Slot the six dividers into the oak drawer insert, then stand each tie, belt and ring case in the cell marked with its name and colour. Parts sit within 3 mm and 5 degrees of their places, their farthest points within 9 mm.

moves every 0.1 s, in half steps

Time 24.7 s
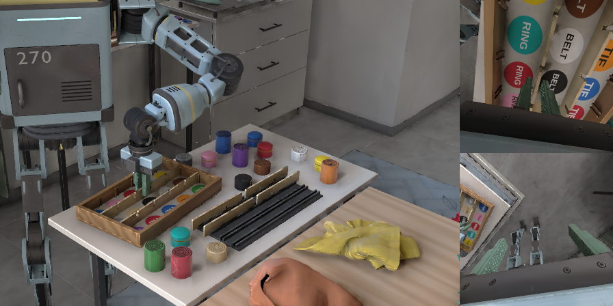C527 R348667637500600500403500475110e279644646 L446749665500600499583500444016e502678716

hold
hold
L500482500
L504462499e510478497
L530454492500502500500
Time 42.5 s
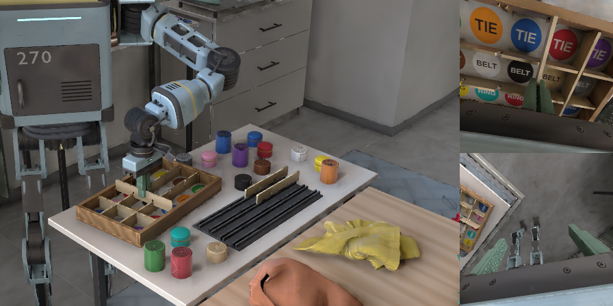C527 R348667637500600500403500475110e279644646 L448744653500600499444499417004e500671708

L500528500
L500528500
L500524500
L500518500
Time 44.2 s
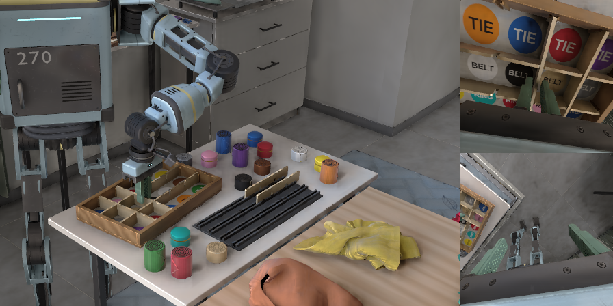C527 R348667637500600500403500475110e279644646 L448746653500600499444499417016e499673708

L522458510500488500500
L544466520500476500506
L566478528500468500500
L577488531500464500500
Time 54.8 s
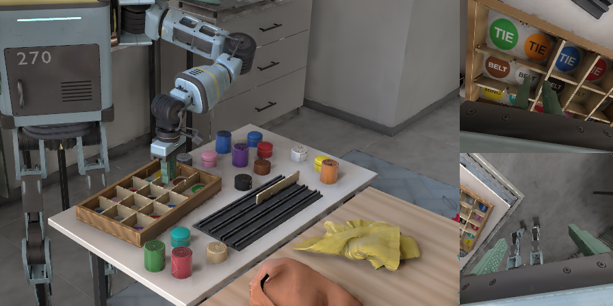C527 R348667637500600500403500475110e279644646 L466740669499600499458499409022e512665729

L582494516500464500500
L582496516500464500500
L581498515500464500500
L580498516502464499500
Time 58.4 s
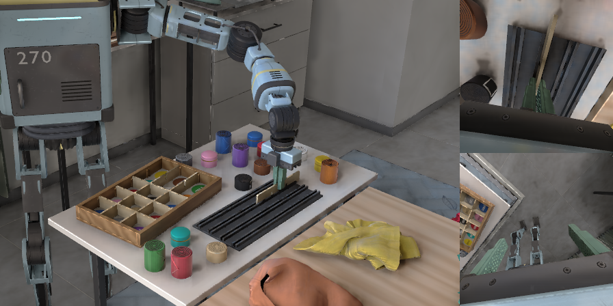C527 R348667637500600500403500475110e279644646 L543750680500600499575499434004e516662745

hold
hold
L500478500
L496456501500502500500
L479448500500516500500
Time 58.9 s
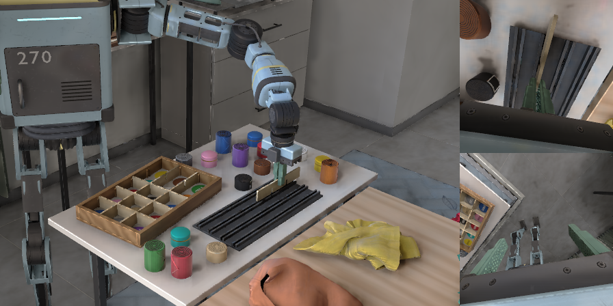C527 R348667637500600500403500475110e279644646 L543745680500600498574499433004e516660747

L459454501501530502500
L445466500501536502500
L435478501500536500500
L432488503500536500500
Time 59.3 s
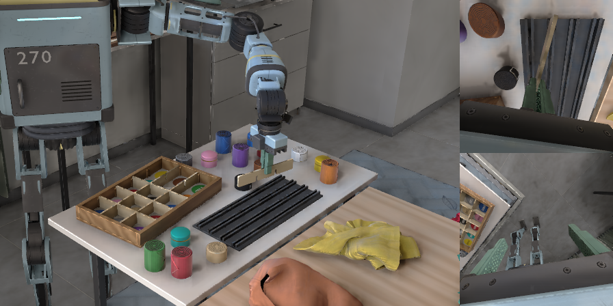C527 R348667637500600500403500475110e279644646 L531737680500600499555499417004e517656752

L429492503500536500500
L429492503500536500500e501492504
L430492502501536502500e501492502
L429492500501536502500e502494499
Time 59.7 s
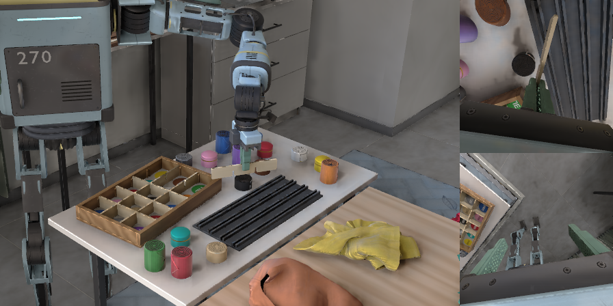C527 R348667637500600500403500475110e279644646 L516735680500600499530499405004e517654754

L428494502500536500500
L429492500500536500500
L430492502501536502500
L429494503501538502500
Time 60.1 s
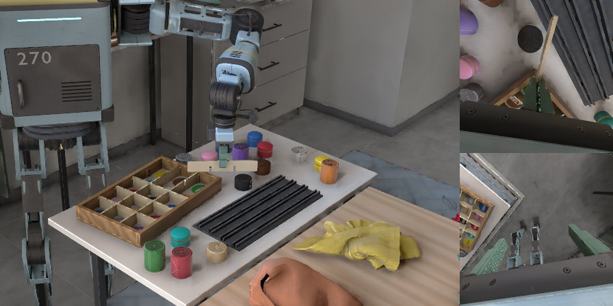C527 R348667637500600500403500475110e279645646 L500734681500600499503499400004e517655753

L430494502500536500500
L429492500500536500500
L430492502500536500500
L429496503500536500500
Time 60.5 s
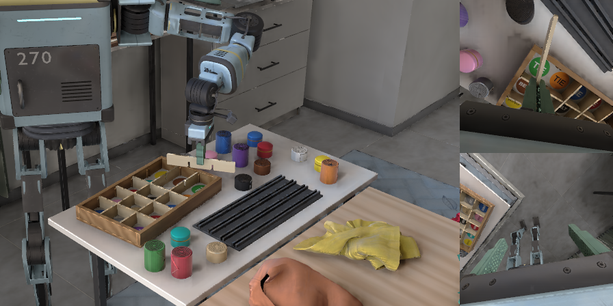C527 R348667637500600500403500475110e279645646 L484732681501600499475499403004e517657748

L429498503500536503500
L432508500501536502500
L439520500500534500500
L460530500500524500500
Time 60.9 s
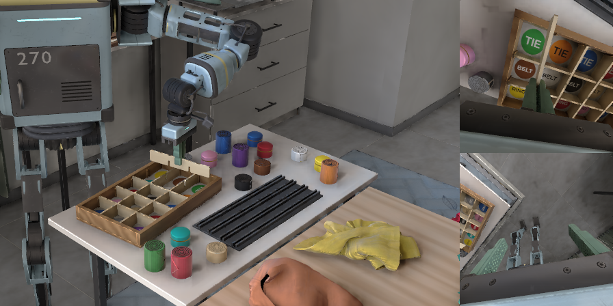C527 R348667637500600500403500475110e279645646 L469734681500600499449499414004e516661741

L484532500500514500500
L496520501
L500506500498502501500
hold
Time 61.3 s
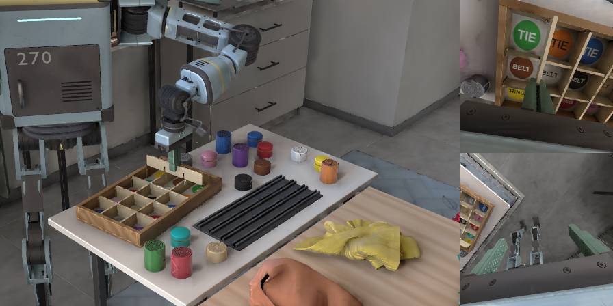C527 R348667637500600500403500475110e279645646 L467738681500600499444499417004e515663739

hold
L501504502
L501506502
L500508500
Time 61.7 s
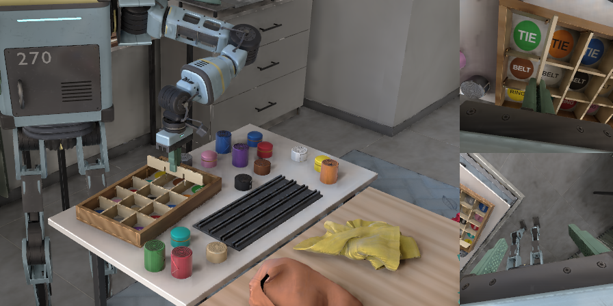C527 R348667637500600500403500475110e279645646 L467739682500600499444499417004e515663740

L500510500
L498512501
L500512500
L500512500502500499500
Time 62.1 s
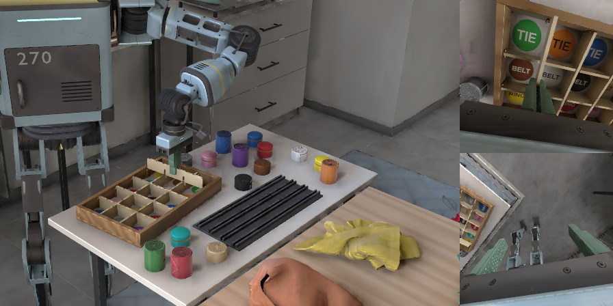C527 R348667637500600500403500475110e279645646 L467741681500600499444499417004e515664739

L498514501
L500510500
hold
hold
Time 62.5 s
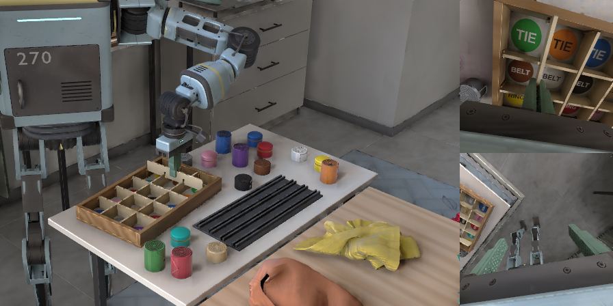C527 R348667637500600500403500475110e279645646 L467743681500600500444500417004e514665739

L500512500
L500524500
L498528501e498504494
L500528500
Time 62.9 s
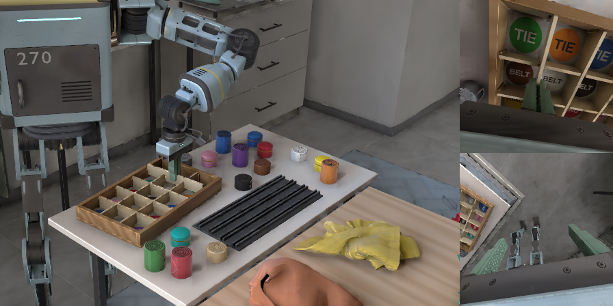C527 R348667637500600500403500475110e279645646 L467747681500600500444500417004e514666738

L500524500
L498518501
L500512500
hold
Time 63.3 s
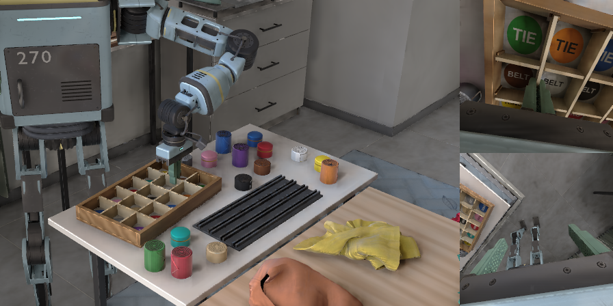C527 R348667637500600500403500475110e279644646 L467749681500600499444500417004e514666737

hold
L500508500
L500502500500500500512
hold
hold
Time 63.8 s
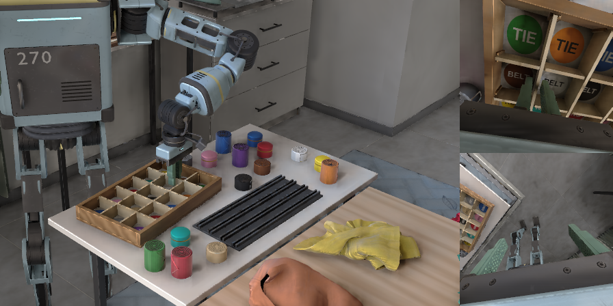C527 R348667637500600500403500475110e279645646 L467749681500600500444500417016e514667737

L500498500
hold
hold
hold
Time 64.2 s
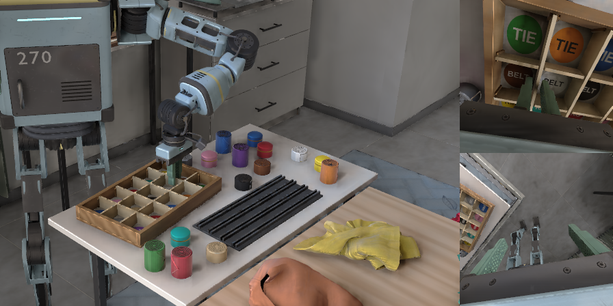C527 R348667637500600500403500475110e279644646 L467749681500600500444500417016e514667737

L500480500
L506462500497500500500
L530456504495500497500
L559462510495500491540
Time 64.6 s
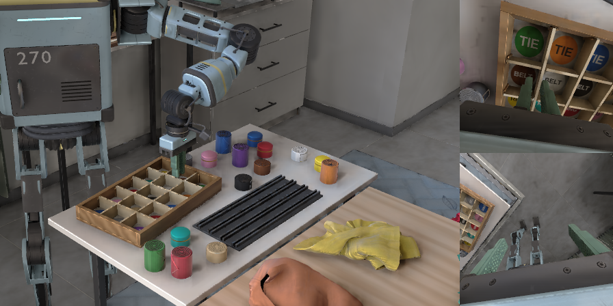C527 R348667637500600500403500475110e279644646 L472741682502600497444499417016e515663741

L583474513494500490540
L598486516492500488540
L605492518491500487533
L605492518491500487500
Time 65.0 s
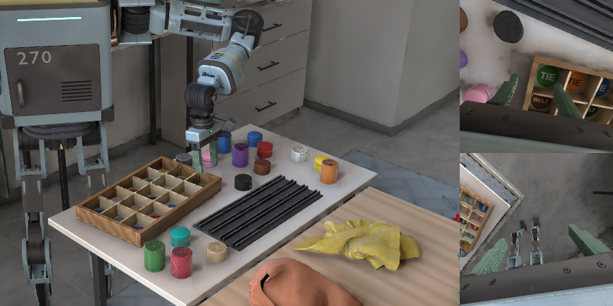C527 R348667637500600500403500475110e279644646 L493738686511599491444499417067e517656754

L604492516491500487500
L607492517491500487500
L605492518491500487500
L604492516491500487500
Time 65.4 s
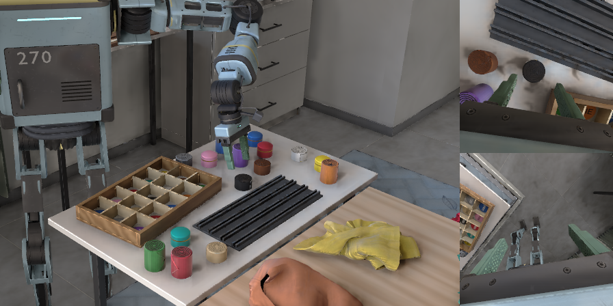C527 R348667637500600500403500475110e279644646 L517736690521596484444499417067e517650766

L607492517491500487500
L605492518491500487500
L602492518491500487500
L604490516491500487500
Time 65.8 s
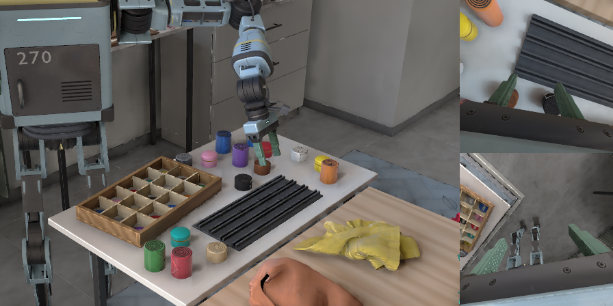C527 R348667637500600500403500475110e279644646 L540734693531593478443499418067e516646772

L607490517491500487500
L605492518491498487500
L604490516491500487500
L604490516491500487500
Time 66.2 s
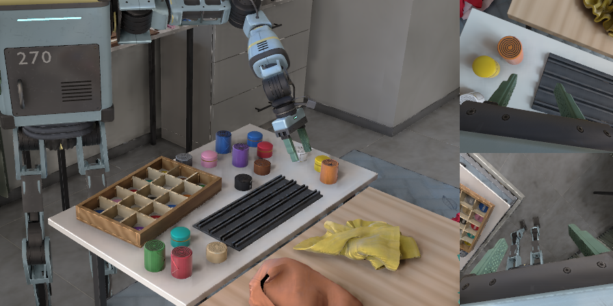C527 R348667637500600500403500475110e279644646 L564732697540587472444499417067e515645774

L602494518491500487500
L598498516492500488500
L577506513494500490500
L546514508493500492500
